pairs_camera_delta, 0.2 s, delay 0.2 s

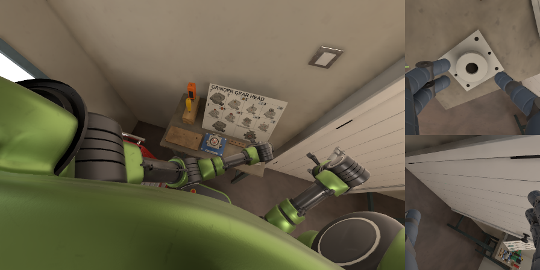R 544 119 687, 60 -18 78, 50 -68 -53, 126, tips 0 -75 146, 12 74 147, -12 74 147. L 318 125 896, 0 41 91, 77 -59 26, 54, tips 0 36 146, 12 -35 146, -12 -35 147. Base. Head 20 66. Camera 918, 0 -41 -91

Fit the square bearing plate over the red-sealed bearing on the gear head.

R: position x=+0 y=+0 z=+0 index index_x=+0 index_y=+0 index_z=+0 middle middle_x=+0 middle_y=+0 middle_z=+0 | L: position x=+0 y=+10 z=+22 rotation rx=+0.0 ry=+0.0 rz=-0.1 grip=+1 thumb thumb_x=+0 thumb_y=+0 thumb_z=+0 index index_x=+0 index_y=+0 index_z=+0 middle middle_x=+0 middle_y=+0 middle_z=+0
